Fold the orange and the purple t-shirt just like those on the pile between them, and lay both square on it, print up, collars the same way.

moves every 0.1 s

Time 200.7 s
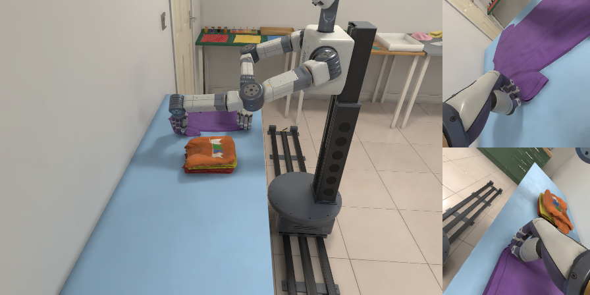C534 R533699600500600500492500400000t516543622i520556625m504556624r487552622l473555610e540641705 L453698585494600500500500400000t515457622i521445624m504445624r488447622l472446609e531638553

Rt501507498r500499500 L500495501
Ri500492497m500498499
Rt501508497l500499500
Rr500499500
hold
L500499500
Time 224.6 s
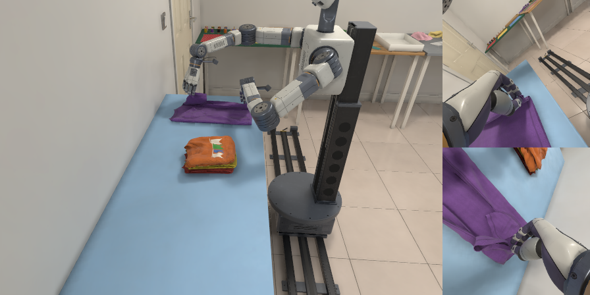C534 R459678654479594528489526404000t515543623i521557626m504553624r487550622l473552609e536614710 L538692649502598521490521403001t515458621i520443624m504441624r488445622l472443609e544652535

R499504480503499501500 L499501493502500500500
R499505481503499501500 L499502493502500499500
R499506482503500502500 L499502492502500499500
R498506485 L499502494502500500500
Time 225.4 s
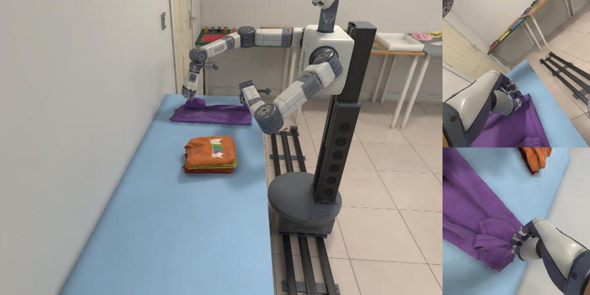C534 R458681645477592532489531405000t515543623i521557626m504553624r487550622l473552609e533615700 L538693646502597525490525404001t515458621i520443624m504441624r488445622l472443609e547652531

hold
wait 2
R500502496501499500500 L500501499501500500500
R499504492502499500500 L500502497
R499506488503500501500 L500503495502500500500
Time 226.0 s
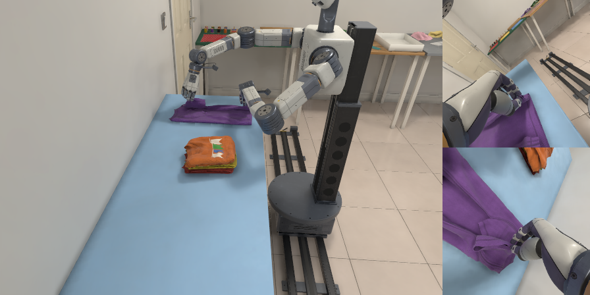C534 R458681644476591533490532406000t515543623i521557626m504553624r487550622l473552609e533616698 L538694646502597525490525404001t515458621i520443624m504441624r488445622l472443609e547652530

R498506486503500501500 L500503495503500500500
R498507487503499501500 L500503496503500499500
R499508487502499501500 L499504497502500499500
R499510489503499502500 L499504497502500500500
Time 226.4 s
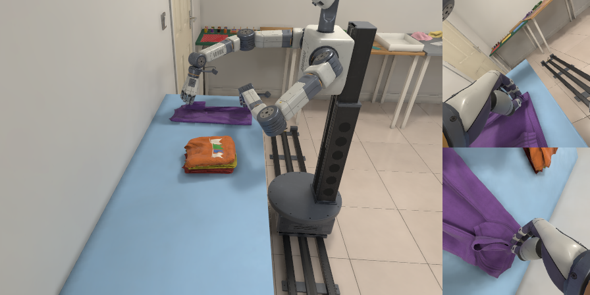C534 R457684639475590537490535407000t515543623i521557626m504553624r487550622l473552609e532617692 L538695644503596529491529405001t515458621i520443624m504441624r488445622l472443609e549653528

R499511489503499502500 L500504497502500500500
R499511490503499502500 L500504496502500500500
R500512490503499502500 L500504497502500500500
R500513492504499502500 L499505497502500500500
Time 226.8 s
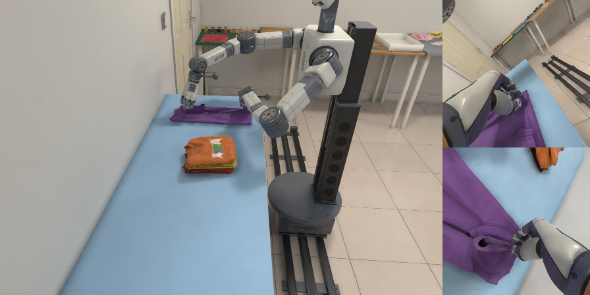C534 R457689634472587540490539408000t515543623i521557626m504553624r487550622l473552609e532619686 L538697643503595532491532406001t515458621i520443624m504441624r488445622l472443609e551654526

R500513493503499501500 L500505498
R499511495503499501500 L500505499501500500500
R500510496 L500504500501500500500
R500508497e501509495 L500503500
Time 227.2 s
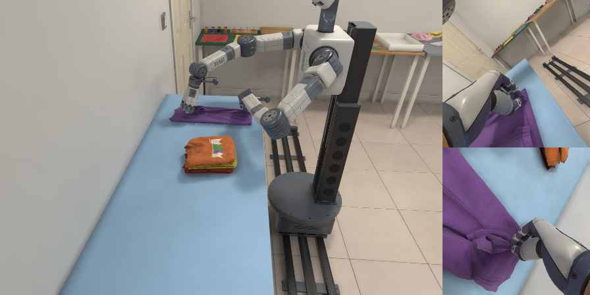C534 R457694632470585543491543410000t515543623i521557626m504553624r487550622l473552609e532622681 L537699642503594533491533406001t515458621i520443624m504441624r488445622l472443609e553655525

R500506498501500501500e500509496 L500502499
hold
R500501500 L500501500
hold
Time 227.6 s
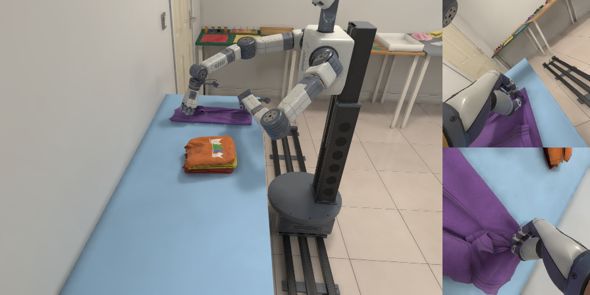C534 R457695632470584544491543410000t515543623i521557626m504553624r487550622l473552609e533624681 L537699642503594533491534406001t515458621i520443624m504441624r488445622l472443609e553655525

hold
hold
L500499500503500500500
R500499499 L500499499504500499500
R500498499e500505499 L500499499501500500500
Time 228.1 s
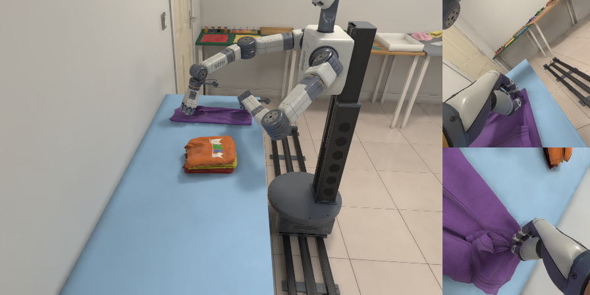C534 R457695632470584544491543410000t515543623i521557626m504553624r487550622l473552609e533624681 L538699642504593536491536407001t515458621i520443624m504441624r488445622l472443609e554656525

R500497498501500499500e502506497 L500498499497500500500
R499498498 L500498499495500500500t501498500i500503499m500501500r500499500l500498500
R499498498 L500497497493500501500t500506502i500498500m500497501r500494500l500494500
R500498497 L500497495493500501500t500511503i501495501m500495501r500492500l500493500
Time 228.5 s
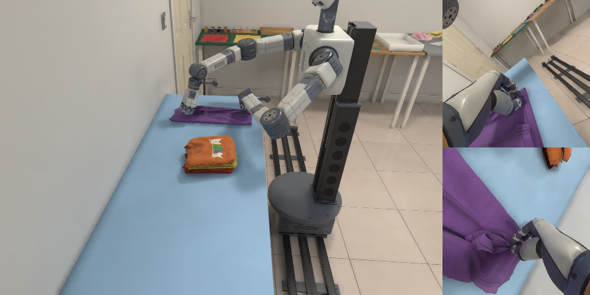C534 R456694631471584545491544411000t515543623i521557626m504553624r487550622l473552609e533626679 L537698641503595530491530405003t515459622i520442624m504441624r488443622l472441609e552654525

R500499497501500500500 L500497493493500501500t499513502i501492501m500494501r500492500l500492500
R500500497 L500498492493500500500r500494500l500494500
R499500497501500500500 L499497490492500501500t500506500i500495500m500496500r500495500l500494500
R499500497 L499497489492500501500
